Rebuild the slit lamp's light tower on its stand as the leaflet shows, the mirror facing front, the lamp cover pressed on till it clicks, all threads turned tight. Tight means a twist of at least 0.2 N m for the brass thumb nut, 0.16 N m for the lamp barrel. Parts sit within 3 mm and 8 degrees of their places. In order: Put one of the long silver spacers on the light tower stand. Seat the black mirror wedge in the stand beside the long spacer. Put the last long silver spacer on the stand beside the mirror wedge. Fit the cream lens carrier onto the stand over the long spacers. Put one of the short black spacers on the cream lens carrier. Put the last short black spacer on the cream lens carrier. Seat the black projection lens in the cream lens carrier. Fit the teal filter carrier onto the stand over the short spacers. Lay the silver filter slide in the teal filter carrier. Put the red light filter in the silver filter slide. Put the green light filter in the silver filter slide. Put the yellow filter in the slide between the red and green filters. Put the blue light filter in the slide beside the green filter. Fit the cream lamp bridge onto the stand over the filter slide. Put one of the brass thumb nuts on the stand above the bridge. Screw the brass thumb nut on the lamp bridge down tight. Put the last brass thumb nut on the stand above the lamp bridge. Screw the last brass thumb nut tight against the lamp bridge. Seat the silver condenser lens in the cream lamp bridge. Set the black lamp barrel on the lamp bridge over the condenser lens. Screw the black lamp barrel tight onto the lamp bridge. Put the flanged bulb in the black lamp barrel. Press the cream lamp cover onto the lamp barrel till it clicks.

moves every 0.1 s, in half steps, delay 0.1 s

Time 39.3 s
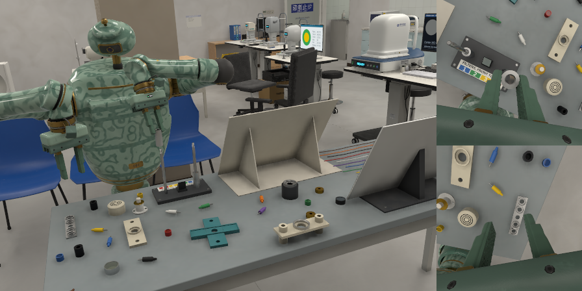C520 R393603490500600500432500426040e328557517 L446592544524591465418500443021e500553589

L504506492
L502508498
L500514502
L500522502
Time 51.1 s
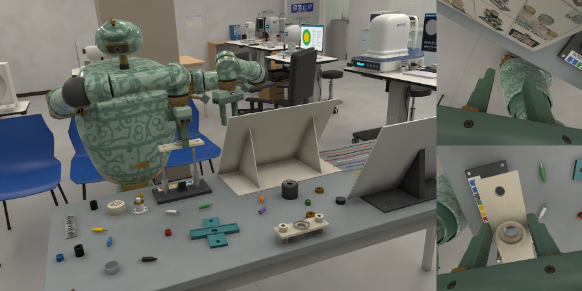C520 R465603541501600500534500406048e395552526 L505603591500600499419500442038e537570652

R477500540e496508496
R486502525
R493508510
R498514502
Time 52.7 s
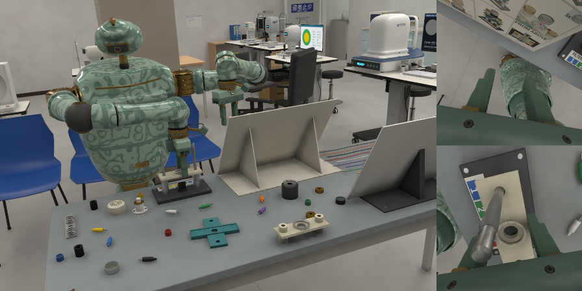C520 R461632548500600500533500406048e395570523 L505603591500600499419500442038e537569652

hold
hold
R498504498500500500512
hold
hold
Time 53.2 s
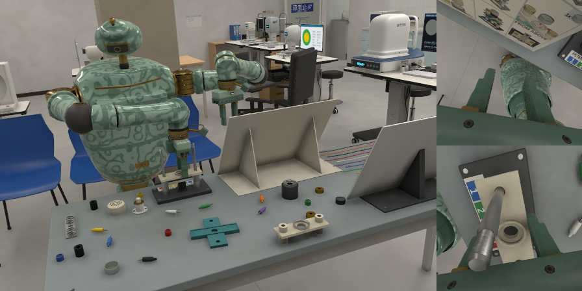C520 R461632548500600500533500406048e395570523 L505603591500600499419500442038e537569652

hold
hold
hold
R500496502
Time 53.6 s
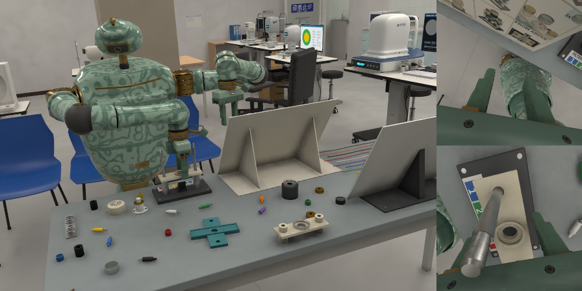C520 R461633548500600500533500406060e395571523 L505603591500600499419500442038e537569652

R498482502
R496460500 L496498500
R489428491500506500500 L483502489500504502500
R479402482500512500500 L464506473498512502500
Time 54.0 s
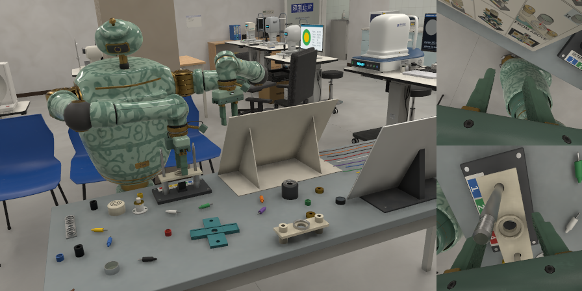C520 R461627547500600500533500406060e394568523 L505603591500600499419500442038e537569652

R466390470500516500500 L435512451494524504500e495520425
R455390461500520500500 L408518437492532505500
R443404450500526500500 L390522434489538507500
R434418443500532500500e427462483 L382522437487540507500
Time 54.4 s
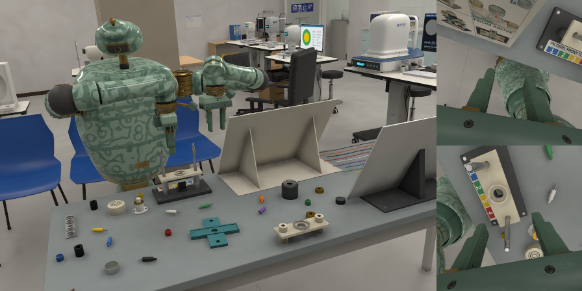C520 R454605540501600500521500402060e386555521 L490606580497600496410495457038e536573638

R423434432500538500500 L376522441487540507500
R413446424500542502500 L376522443488540505500
R410452419502544502500 L376522445486540505500e435550393
R410454419502544502500 L376522445484540505500e425556400
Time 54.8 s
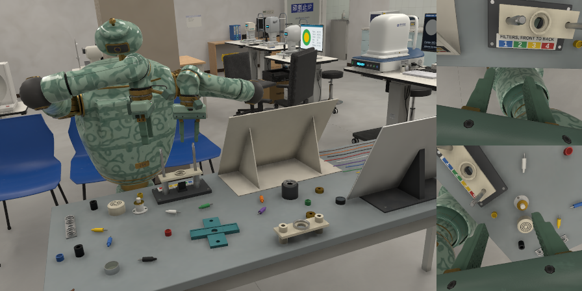C520 R437592526501600500494500400060e369548517 L465611568491599490402489486038e528579615

R409454421500544502500 L376522443484538505500e414558408
R410452419498542500500 L378522439484538505500
R410452419498542500500 L378522437482540503500
R412452419500544502500 L380524437480540503500
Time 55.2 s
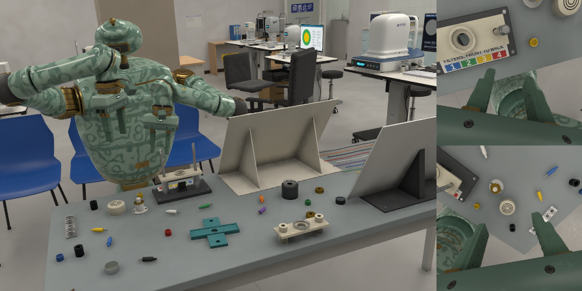C520 R419583510501600500464500407060e351545517 L440616555484597483402487515038e511590595

R412452419500544502500 L382532437480538501500e385570456
R412454419498542502500 L386538440480536501500e380578471
R411454421498542502500 L386544440480536501500e377578485
R415456426498540500500 L388546440480534501500e378568497
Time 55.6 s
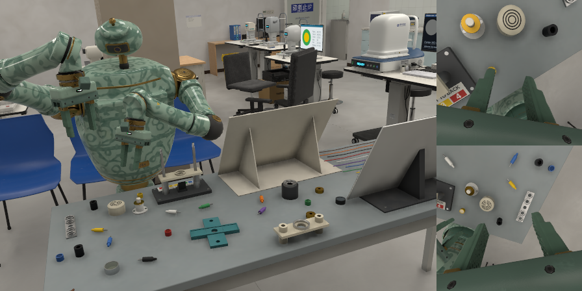C520 R401574493500600500437500422060e339540520 L416623542479595477410490542038e487603585

R436466443500532500500 L392546440480534499500
R457478463500520502500 L396544444480532499500e412518498
R479490482498510502500 L419536456482524499500e444500494
R492496493498504502500 L448522470486516499500e472490492
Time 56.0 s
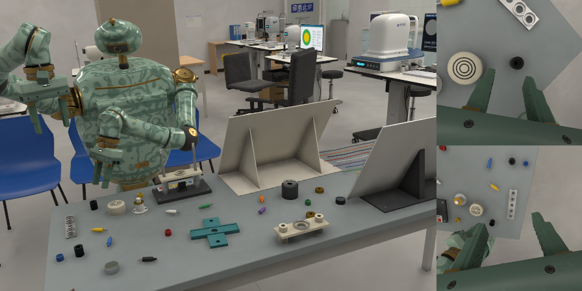C520 R389568483500600501423501436060e335537523 L394632531474592472422497563038e464612584

L477510486e490494497
L494502496496504502500e500498500
hold
hold
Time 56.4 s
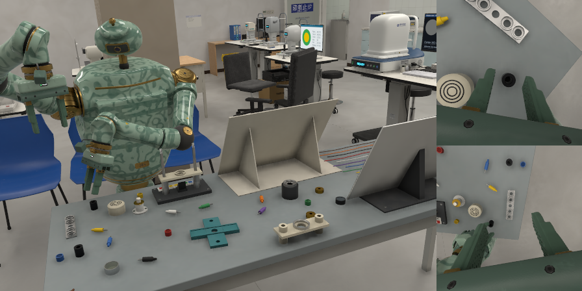C520 R389568483500600500423500436060e335537523 L389634528472591469426500567038e460610583

L500500500
L500500500
L500510504
L499526508
L499540510
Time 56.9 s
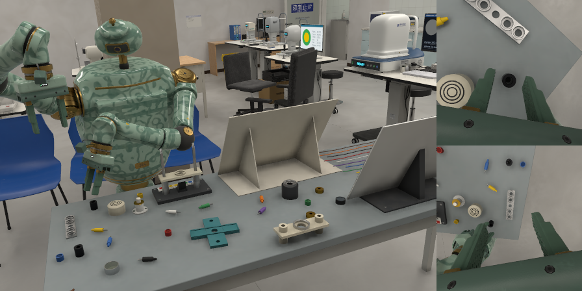C520 R389568483500600500423500436060e335537523 L389635528472591469426500567038e461611583

L499546508
L500540506
L500526504
L500514502
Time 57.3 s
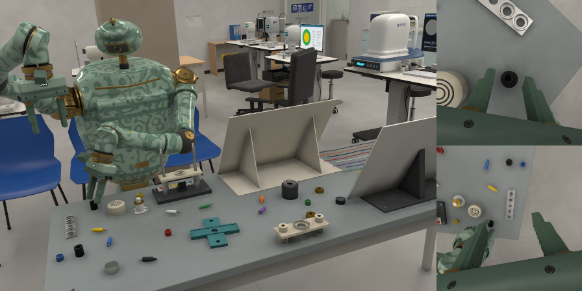C520 R389568483500600500423500436060e335537523 L389644530472591469426500567038e461616586

hold
hold
hold
L500498500498500500462
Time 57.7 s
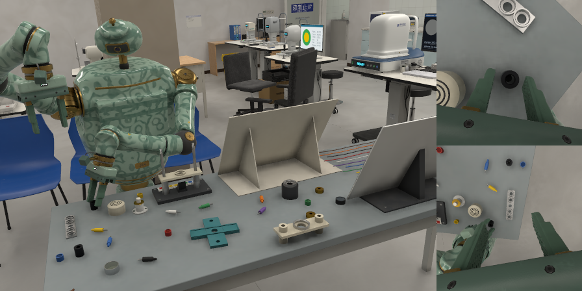C520 R389568483500600500423500436060e335537523 L389646530472591469426500567038e461616586

hold
hold
hold
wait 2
R502516496498498498480 L500484502
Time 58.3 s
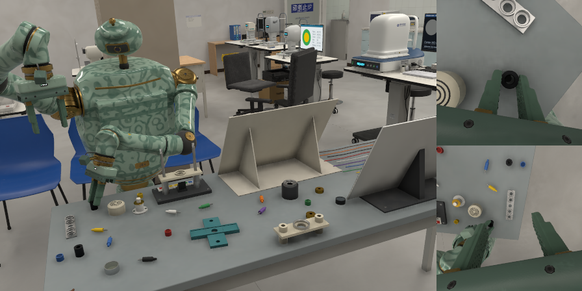C520 R389568483500600500423500436060e335537523 L389646530472591468426500567021e462617586

R507536490496494494500 L504464502500498500500
R511568483495488488500 L520440505502494500500
R514594477491484483500 L539426509502488498500
R516612471489480483500 L565420513502482498500
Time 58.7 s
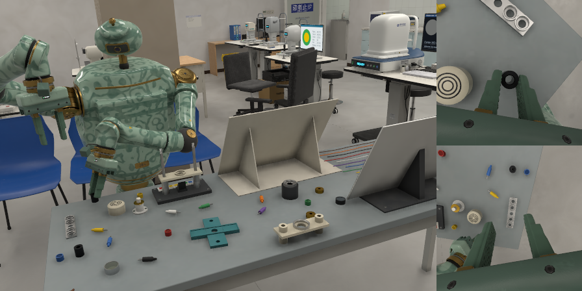C520 R390578480506600497427502432040e332543521 L392637530472591468424500565021e463614585

R518616469489480481500 L585422516502478498500e563462488
R520616469487480481500 L595424519502476498500e573456491
R518618471485480481500 L597424521502474498500e579442492
R518618469485480481500 L595424521502472498500e583428496
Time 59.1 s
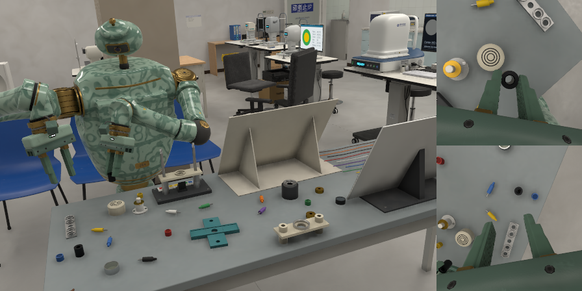C520 R394602474518598490438504422040e326559519 L409621533478591464415500552021e476606582

R518618469485480481500 L597424519502472498500e584422504
R516612469483482481500 L597424519502474498500e583418512
R514606473483484483500 L597426521502474500500e581420520
R510580479487488487500 L595440521500474500500e576434529
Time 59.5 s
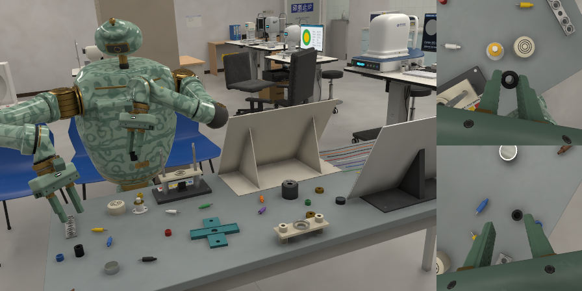C520 R397626467532593484449502414040e322572519 L428605537486591461406500535021e493592583

R507552486491492491500 L589460518500476500500e568454535
R504524494 L571482515500480500500e554476534
L549498512500486500500e532494524
L526504506500492498500
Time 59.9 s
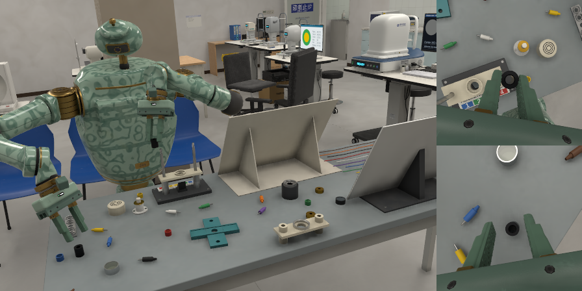C520 R398635465537591481454500411040e322578519 L445599541491591459402500520021e507582590

L510502503
hold
hold
L502500506
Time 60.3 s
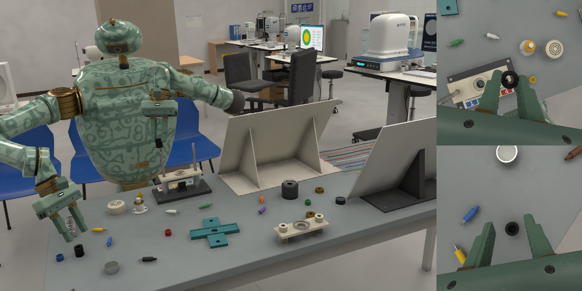C520 R398635465537591481454500411040e322578519 L447599541493591459402501518021e509582591

L505500512
L503504510
L502508504
L500516502
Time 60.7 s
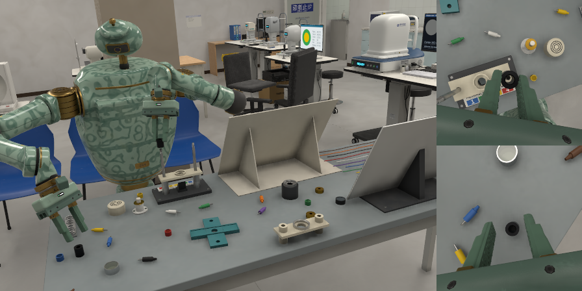C520 R398635465537591481454500411040e322578519 L447600543493591458402500518021e510582592

L500520502
L500526502
L500530500
L500546500
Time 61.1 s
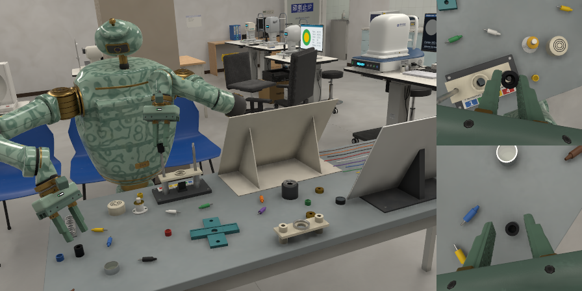C520 R398635465537591481454500411040e322578519 L448605543493591459402501518021e510586593

L500562502e493566516
L500572502
L500570502
L500554500
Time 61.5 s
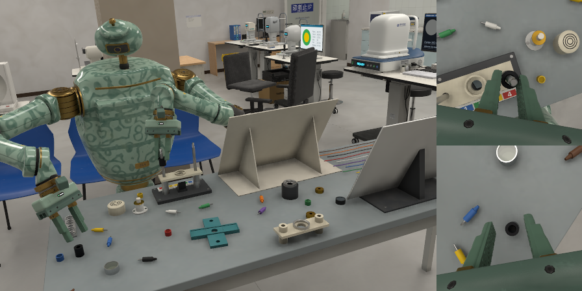C520 R398635465537591481454500411040e322578519 L447618543493591459402500518021e509598596

L500538500
L500526502
L500520502500500502500
L500512502
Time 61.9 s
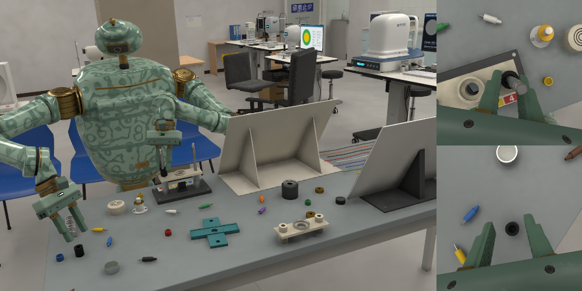C520 R398635465537591481454500411040e322578519 L447626543493591459402500518021e507606599

hold
hold
R494518504 L500502500500500500514
R489536507
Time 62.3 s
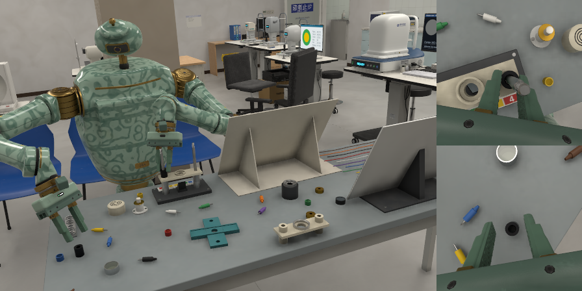C520 R398635465537591481454500411040e322578519 L447626543492591458402500518021e507608600

R489546507
R494544506 L500498502
R496532504 L500488506
R498520502498498500460 L501472510
